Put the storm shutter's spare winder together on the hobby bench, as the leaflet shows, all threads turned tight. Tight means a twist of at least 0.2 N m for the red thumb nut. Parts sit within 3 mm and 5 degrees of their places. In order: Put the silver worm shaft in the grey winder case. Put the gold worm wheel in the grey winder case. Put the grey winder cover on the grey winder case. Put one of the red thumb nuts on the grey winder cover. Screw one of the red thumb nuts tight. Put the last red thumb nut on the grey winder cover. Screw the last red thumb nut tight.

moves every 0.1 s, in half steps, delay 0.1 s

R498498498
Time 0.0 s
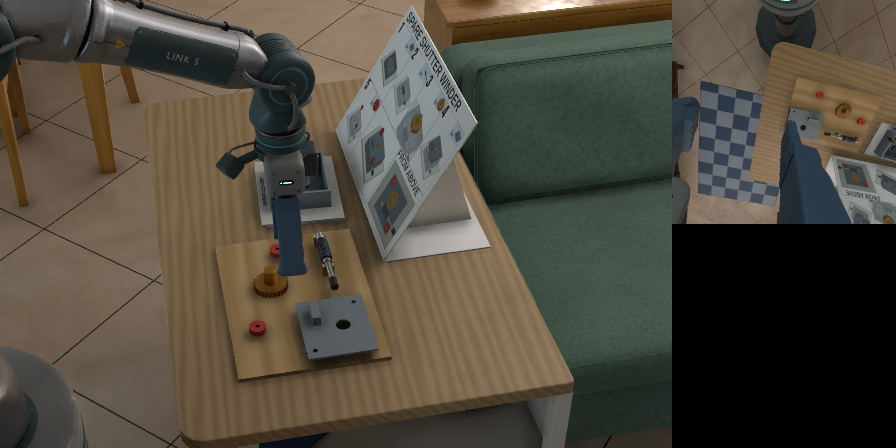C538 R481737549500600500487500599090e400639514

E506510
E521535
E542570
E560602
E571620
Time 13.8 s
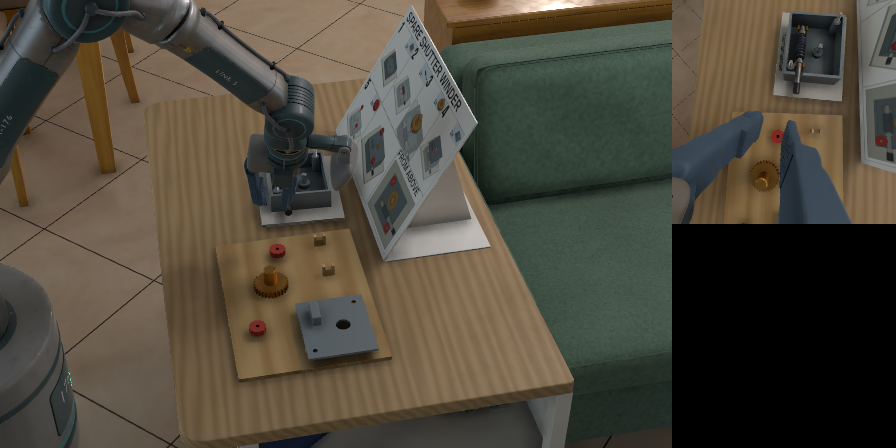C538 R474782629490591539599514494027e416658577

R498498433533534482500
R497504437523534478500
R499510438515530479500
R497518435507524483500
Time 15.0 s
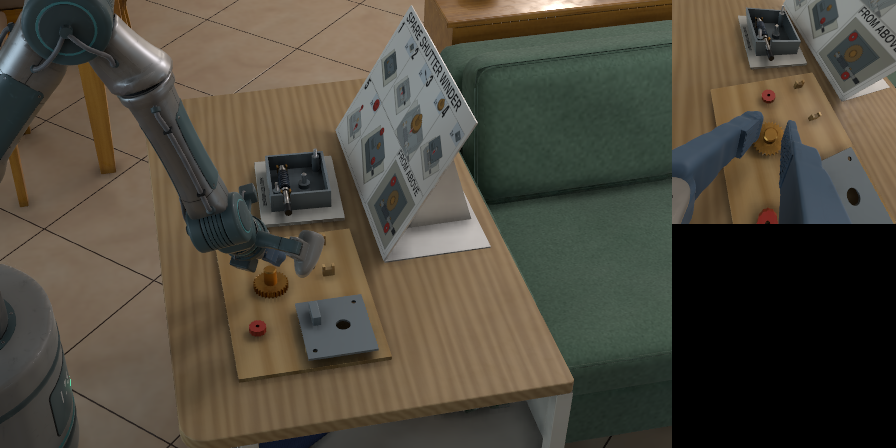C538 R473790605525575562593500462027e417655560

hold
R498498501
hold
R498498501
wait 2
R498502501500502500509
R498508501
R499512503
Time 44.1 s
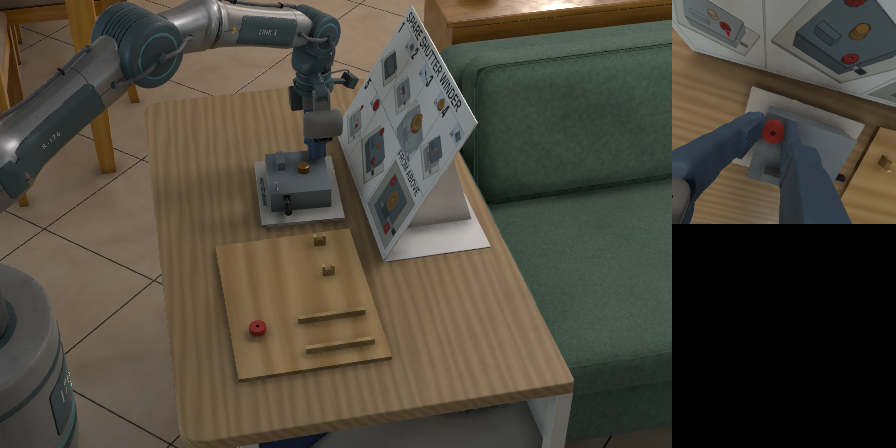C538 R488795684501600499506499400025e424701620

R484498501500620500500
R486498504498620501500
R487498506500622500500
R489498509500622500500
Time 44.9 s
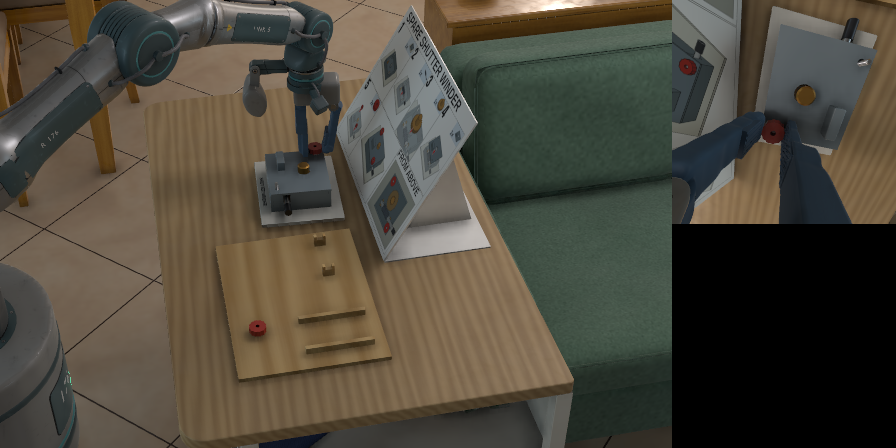C538 R484795687499600498401499515025e423702622

R503498510500620498500
R507498508499620498500
R509498506501622497500
R511498506500622497500
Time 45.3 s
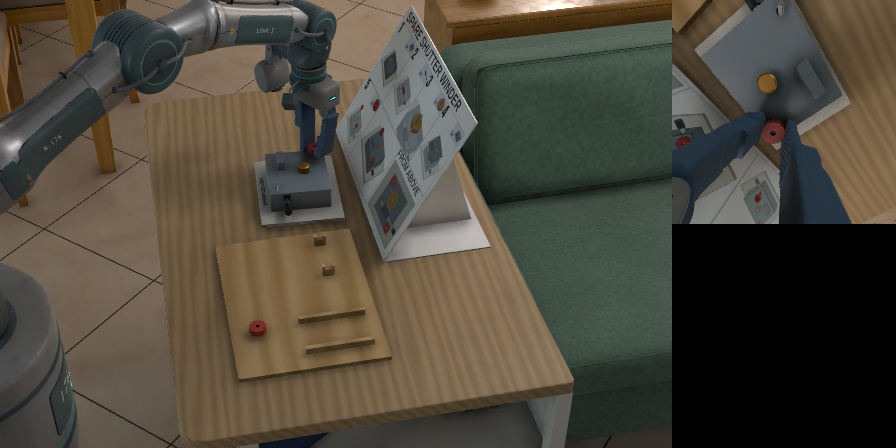C538 R485795690498600498436500577025e423705623

R513498502499620497500
R513498499499620497500
R513498496496620497500
R512498493498614498500
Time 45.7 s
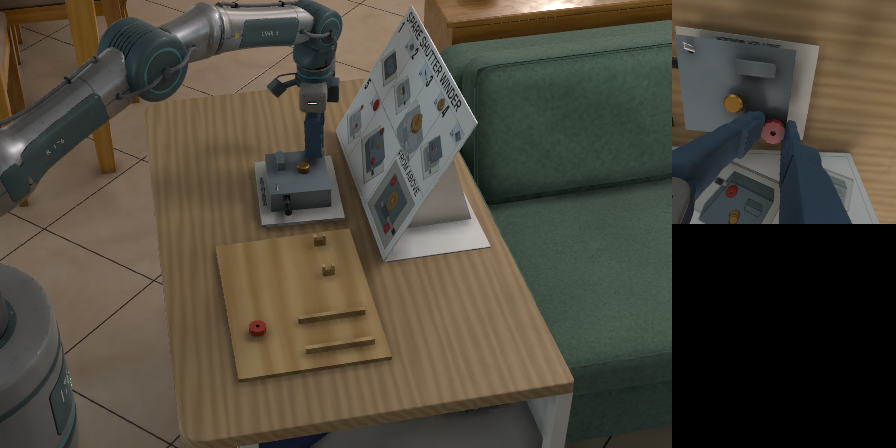C538 R488795691498600500515500599025e425709623

R509498494497574497500
hold
R500498496499504498500
hold
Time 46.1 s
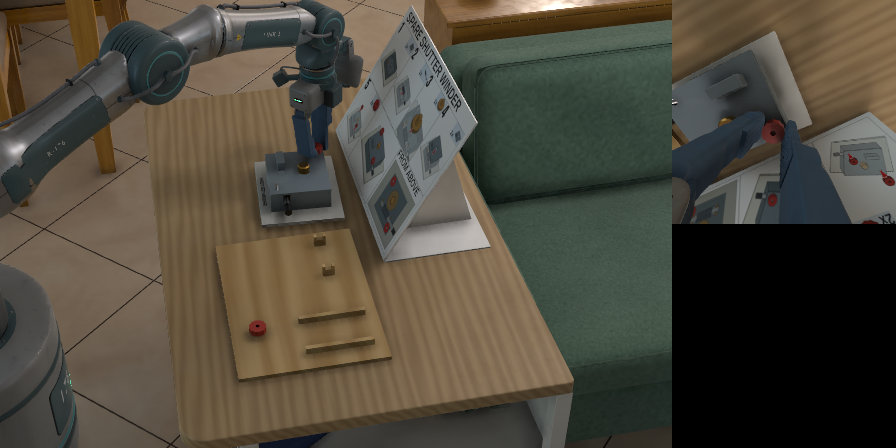C538 R489795690499600500555501583025e425710623

hold
hold
R499498496500498500510
R499498496500498500508
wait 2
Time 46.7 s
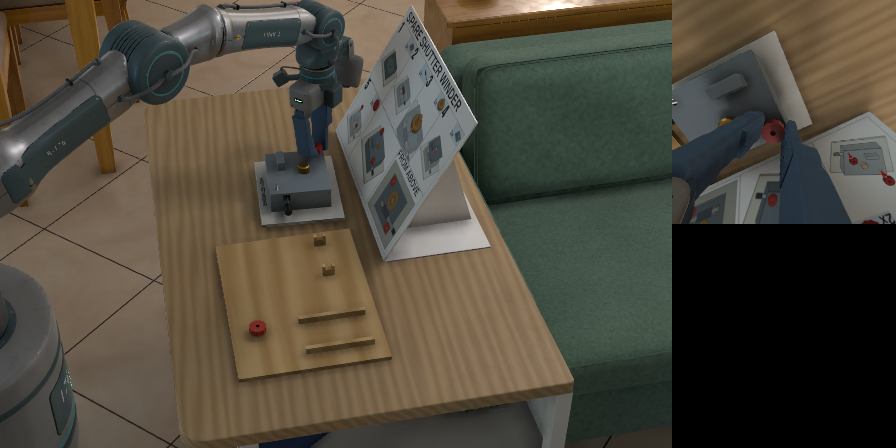C538 R489795690499600500555501583031e425710623

R498496497499500498500
R499496498
R497496502500476500500
R489496502500430500500
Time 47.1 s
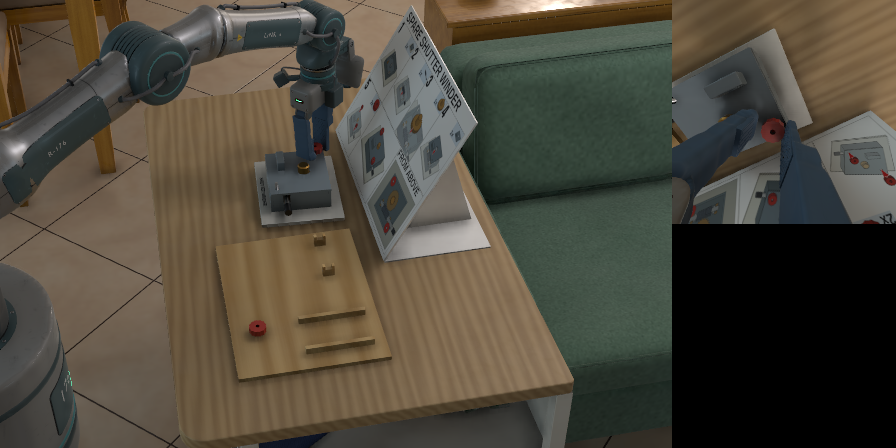C538 R490795690499600499555501584033e425711624

R484498500500394500500
R480496499502380499500
R481496495500380502500
R482496494500380502500
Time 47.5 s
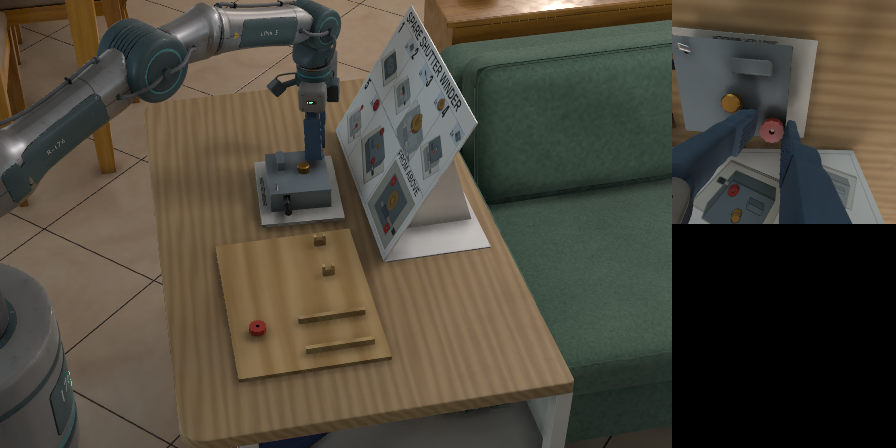C538 R487795691500600499497501600033e424709624

R484498490500380502500
R486496487502378501500
R489494484502378501500
R490496482501380502500
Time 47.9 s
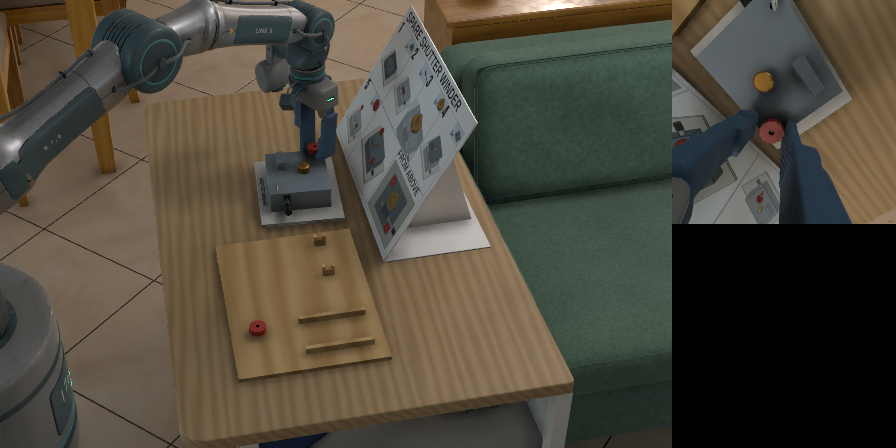C538 R485796690500600499424501565033e423704623

R495498482500380500500
R497496482500380500500
R501496482500380500500
R504496482500380502500
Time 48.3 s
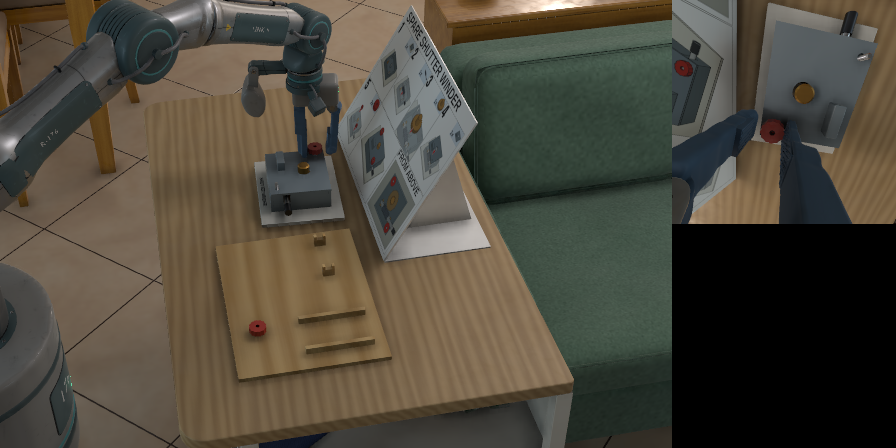C538 R484795686500600499403500477033e422699621

R508498484499378502500
R508498486500378500500
R510498490500380500500
R512496492500380500500
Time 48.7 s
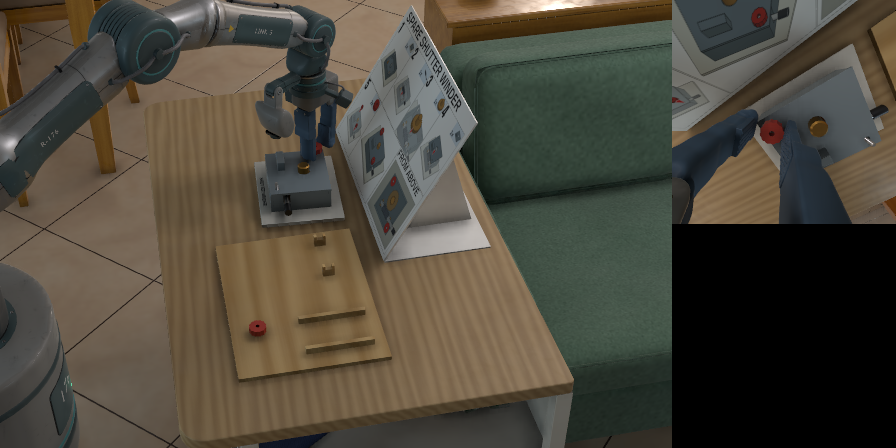C538 R485796684500600499444499417033e423699620

R513498495501380502500
R514496499502380502500
R510496500502404500500
R504496499500448498500
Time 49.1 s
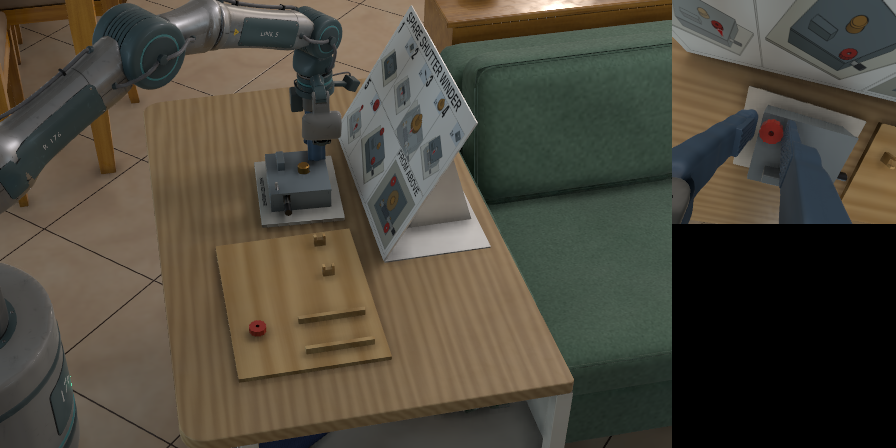C538 R489795684499600499533499405033e425702620

hold
hold
hold
R496498500500502500466
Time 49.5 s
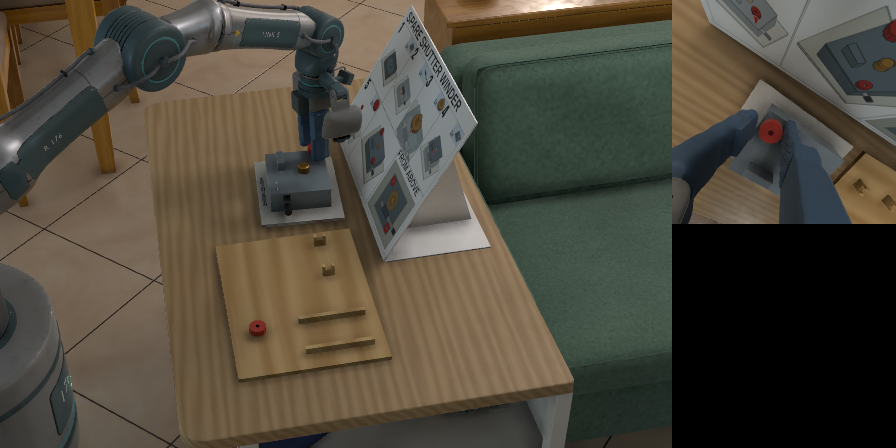C538 R489795684500600499545499411033e425702620

R495498502500508500500
R491498500500548500500
R488496497501590498500
R486496497501616498500
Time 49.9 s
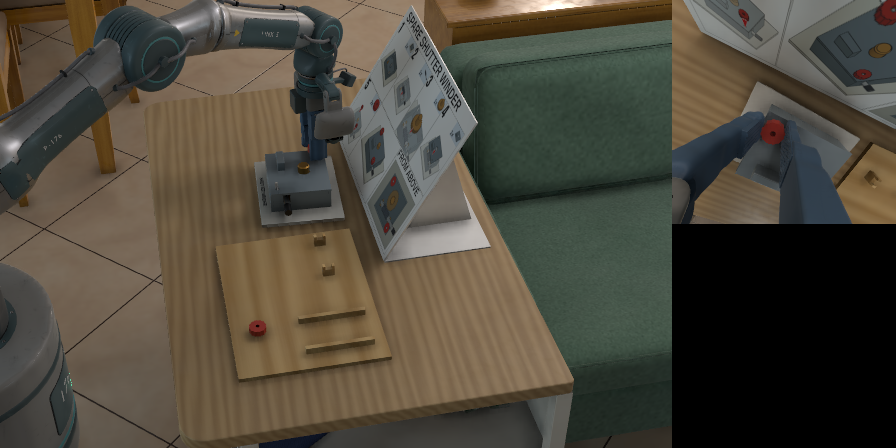C538 R488796684500600498526499403026e425702621

R486496500500620498500
R486496503502622500500
R487496505502622499500
R488496508502620499500
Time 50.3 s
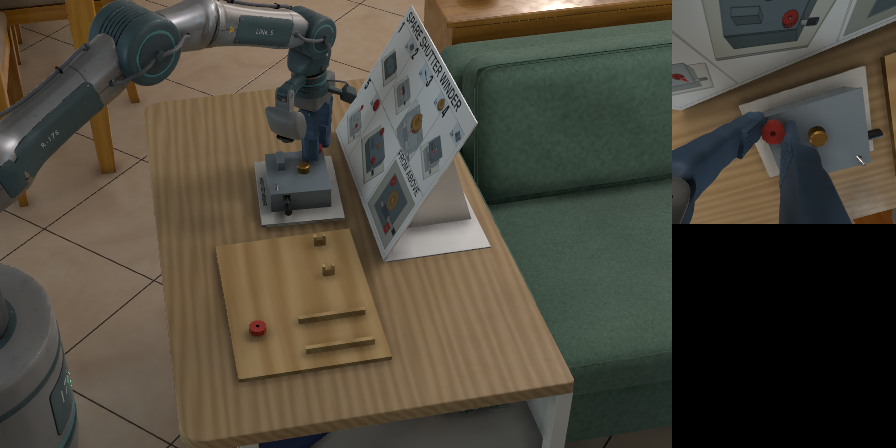C538 R485796685500600498437499422025e423700621

R491496508502620499500
R494496511501620498500
R496496512501622498500
R499496510501620498500
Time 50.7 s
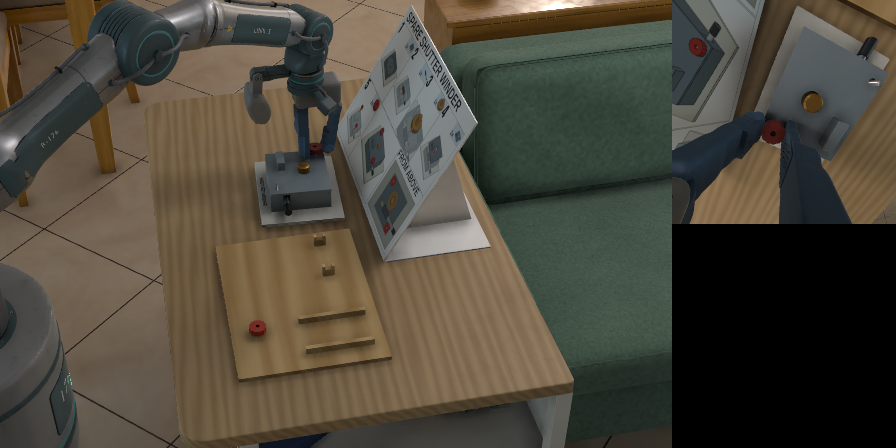C538 R484796687499600499400499494025e422701622

R501496510500620498500
R504496510500620498500
R507496508499622496500
R509496506500620496500
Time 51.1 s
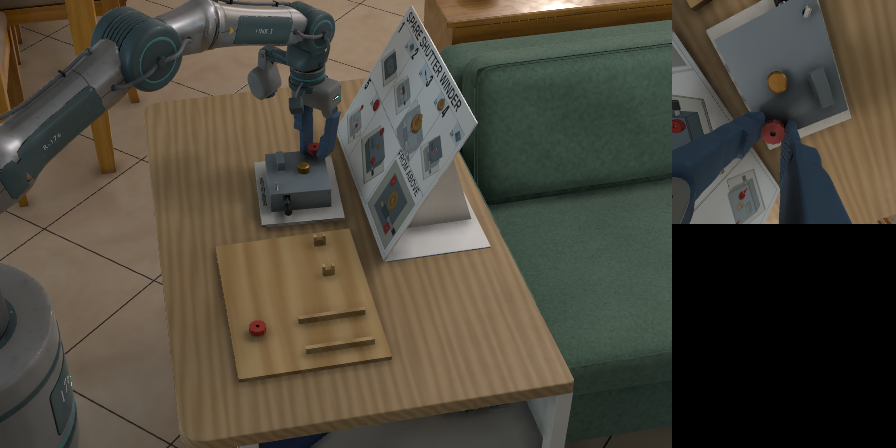C538 R485796689499600499422500563025e423704623

R510496504499620496500
R512496500499620497500
R511496498499620497500
R511496496498620498500
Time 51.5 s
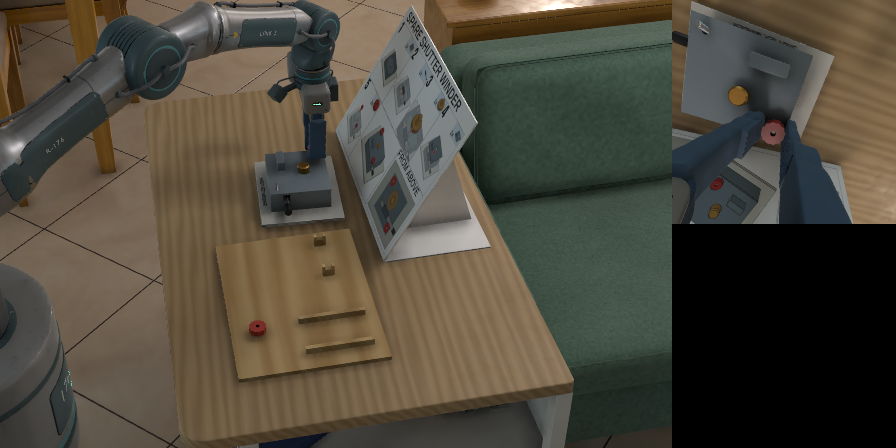C538 R487796690499600499505501600025e424709624

R512496493498614498500
R507496494497574497500
R502496495498530496500
R500496496499504498500
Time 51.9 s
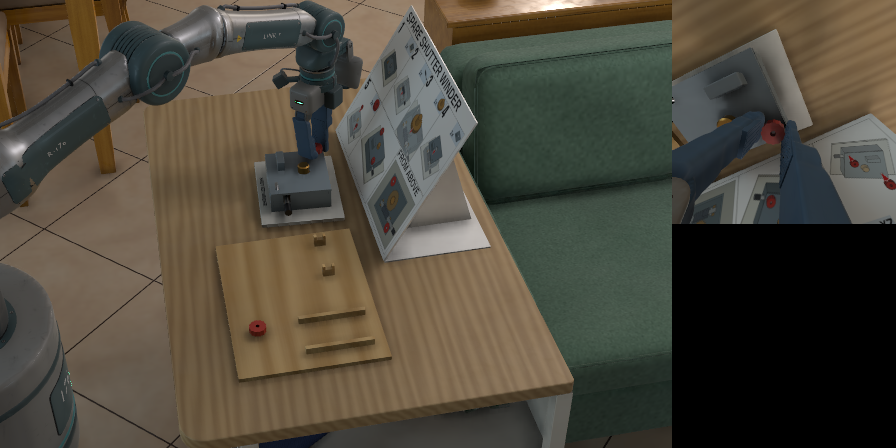C538 R489796690500600499555501583025e425710623

R498496497
hold
R498496497500500500510
R498496497500500500508
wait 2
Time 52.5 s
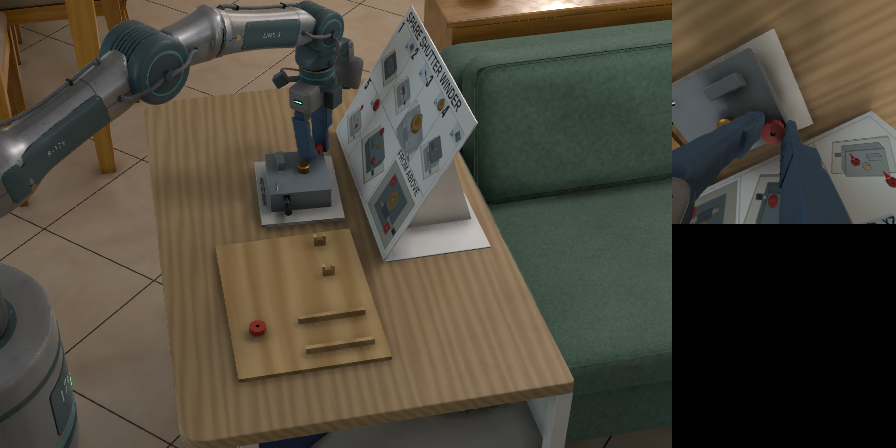C538 R489796690500600499556501583028e425710623

hold
hold
R498498497
R499498498
R496496501500476500500
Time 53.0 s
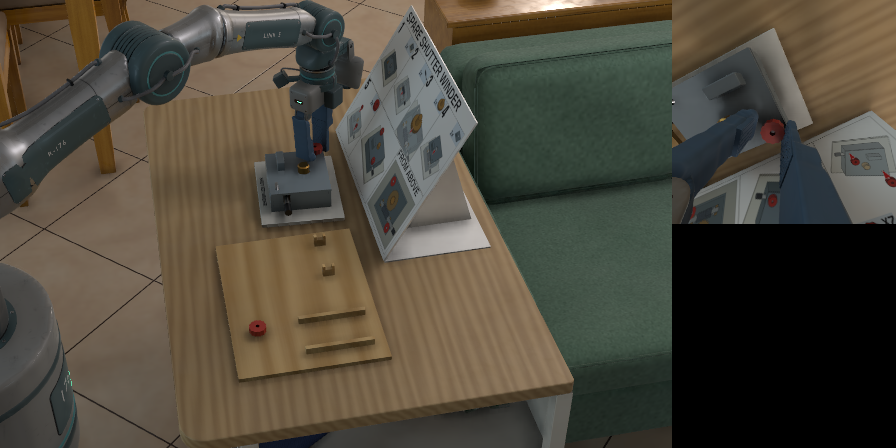C538 R489796690500600499556501583033e425710623

R489496502500432500500
R485496502500396500500
R482496499500384500500
R483496495500382502500
